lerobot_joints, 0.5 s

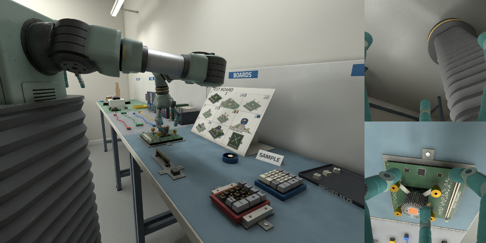R joints 65 72 -68 121 -140 109 98, 414 -384 97, 12 -6 -99, -7 100 -7, 72, tips 0 -45 147, 38 22 146, -38 22 146. L joints 108 27 -87 106 -112 118 -50, 444 90 283, 0 0 -100, 0 -100 0, 142, tips 0 82 147, 71 -41 147, -71 -41 147. Torso joints 377. Base. Camera -409 -476 300, 97 2 -22, 1 -100 -1
{"right_j1.pos": 64.5, "right_j2.pos": 71.8, "right_j3.pos": -68.0, "right_j4.pos": 121.0, "right_j5.pos": -140.4, "right_j6.pos": 109.2, "right_j7.pos": 98.2, "right_grip.pos": 51, "right_thumb_x.pos": 0.0, "right_thumb_y.pos": -44.6, "right_thumb_z.pos": 146.7, "right_index_x.pos": 38.2, "right_index_y.pos": 22.0, "right_index_z.pos": 146.4, "right_middle_x.pos": -37.9, "right_middle_y.pos": 21.8, "right_middle_z.pos": 146.5, "left_j1.pos": 107.8, "left_j2.pos": 27.3, "left_j3.pos": -87.4, "left_j4.pos": 105.8, "left_j5.pos": -111.7, "left_j6.pos": 118.0, "left_j7.pos": -49.9, "left_grip.pos": 100, "left_thumb_x.pos": 0.0, "left_thumb_y.pos": 82.0, "left_thumb_z.pos": 146.6, "left_index_x.pos": 71.1, "left_index_y.pos": -41.1, "left_index_z.pos": 146.5, "left_middle_x.pos": -71.1, "left_middle_y.pos": -41.0, "left_middle_z.pos": 146.5, "t1.pos": 376.8, "forward.pos": 0.0, "left.pos": 0.0, "turn_left.pos": 0.0}

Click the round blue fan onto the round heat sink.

{"right_j1.pos": 56.8, "right_j2.pos": 94.8, "right_j3.pos": -66.8, "right_j4.pos": 117.2, "right_j5.pos": -123.0, "right_j6.pos": 92.6, "right_j7.pos": 90.6, "right_grip.pos": 52, "right_thumb_x.pos": 0.0, "right_thumb_y.pos": -44.6, "right_thumb_z.pos": 147.0, "right_index_x.pos": 39.0, "right_index_y.pos": 22.3, "right_index_z.pos": 146.3, "right_middle_x.pos": -38.6, "right_middle_y.pos": 22.1, "right_middle_z.pos": 146.3, "left_j1.pos": 107.7, "left_j2.pos": 27.3, "left_j3.pos": -87.5, "left_j4.pos": 105.7, "left_j5.pos": -111.7, "left_j6.pos": 118.0, "left_j7.pos": -50.1, "left_grip.pos": 100, "left_thumb_x.pos": 0.0, "left_thumb_y.pos": 82.0, "left_thumb_z.pos": 146.6, "left_index_x.pos": 71.1, "left_index_y.pos": -41.1, "left_index_z.pos": 146.5, "left_middle_x.pos": -71.1, "left_middle_y.pos": -41.0, "left_middle_z.pos": 146.5, "t1.pos": 376.8, "forward.pos": 0.0, "left.pos": 0.0, "turn_left.pos": 0.0}
